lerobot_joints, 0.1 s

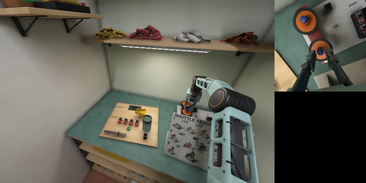R joints 9 60 18 52 -19 63 16, 733 -30 163, 13 -3 -99, -18 -98 0, 30. Torso joints 401. Base. Camera 3 165 756, 78 28 -56, 33 -94 0
{"j1.pos": 9.5, "j2.pos": 60.1, "j3.pos": 17.8, "j4.pos": 51.6, "j5.pos": -19.0, "j6.pos": 62.8, "j7.pos": 16.5, "grip.pos": 21, "t1.pos": 401.4, "forward.pos": 0.0, "left.pos": 0.0, "turn_left.pos": 0.0}

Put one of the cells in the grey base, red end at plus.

{"j1.pos": 9.5, "j2.pos": 59.5, "j3.pos": 17.8, "j4.pos": 51.4, "j5.pos": -18.8, "j6.pos": 63.6, "j7.pos": 16.3, "grip.pos": 21, "t1.pos": 401.4, "forward.pos": 0.0, "left.pos": 0.1, "turn_left.pos": 0.0}
